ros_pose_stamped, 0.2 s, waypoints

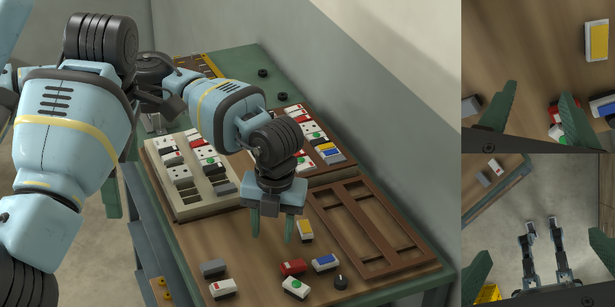R 428 -62 359, 0 0 -100, 0 -100 0, 110. L 633 139 75, -1 -1 -100, 99 -17 -1, 49. Base. Camera 628 -751 934, -6 79 -60, 100 6 -2
right_pose: {position: {x: 0.4276, y: -0.0619, z: 0.3588}, orientation: {x: -1.000, y: 0.001, z: -0.002, w: 0.001}}
right_gripper: {position: 0.1100}
left_pose: {position: {x: 0.6331, y: 0.1393, z: 0.0751}, orientation: {x: -0.765, y: -0.644, z: 0.007, w: 0.001}}
left_gripper: {position: 0.0487}
base: {forward: 0.0000, left: 0.0000, turn_left: 0.000}

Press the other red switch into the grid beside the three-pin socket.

left_pose: {position: {x: 0.6554, y: 0.1173, z: 0.0750}, orientation: {x: -0.664, y: -0.748, z: 0.004, w: -0.002}}
